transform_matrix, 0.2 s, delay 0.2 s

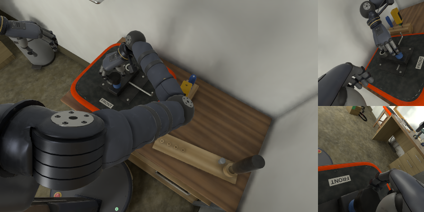R 465 -119 172, 0 -1 -100, -31 95 -1, 47, tips 12 15 124, 24 78 125, 6 77 125, -10 40 65, -21 39 58. L 441 132 299, 6 -9 -99, -54 84 -10, 61, tips 15 -9 125, 21 -85 126, 4 -85 125, -12 -86 122, -27 -88 109. Base. Camera 22 -361 902, 43 3 -90, 19 -98 6
right matrix: -0.951 -0.310 0.002 0.465 -0.310 0.951 -0.007 -0.119 0.001 -0.007 -1.000 0.172; gripper: 0.047; thumb: 0.012 0.015 0.124; index: 0.024 0.078 0.125; middle: 0.006 0.077 0.125; ring: -0.010 0.040 0.065; little: -0.021 0.039 0.058
left matrix: -0.841 -0.537 0.058 0.441 -0.541 0.837 -0.087 0.132 -0.002 -0.104 -0.995 0.299; gripper: 0.061; thumb: 0.015 -0.009 0.125; index: 0.021 -0.085 0.126; middle: 0.004 -0.085 0.125; ring: -0.012 -0.086 0.122; little: -0.027 -0.088 0.109
base: 0.000 0.000 0.000

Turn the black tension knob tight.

right matrix: -0.851 0.525 -0.003 0.463 0.525 0.851 -0.002 -0.119 0.002 -0.004 -1.000 0.172; gripper: 0.031; thumb: 0.017 0.034 0.121; index: 0.023 0.069 0.124; middle: 0.006 0.069 0.123; ring: -0.010 0.040 0.061; little: -0.020 0.039 0.055
left matrix: -0.841 -0.538 0.059 0.441 -0.541 0.837 -0.086 0.131 -0.003 -0.104 -0.995 0.300; index: 0.021 -0.086 0.126
